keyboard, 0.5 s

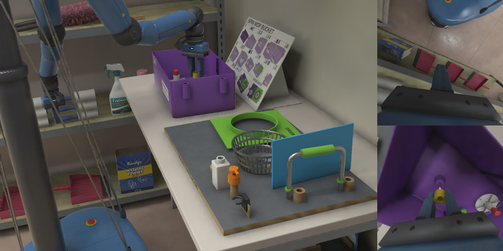R -2 559 1650, 0 100 0, -85 0 52, 27. L -652 817 1857, 0 100 0, -87 0 -50, 0. Base. Camera 1487, -2 43 90, 100 6 0

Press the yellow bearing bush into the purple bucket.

R> a1 f8 s1 x26
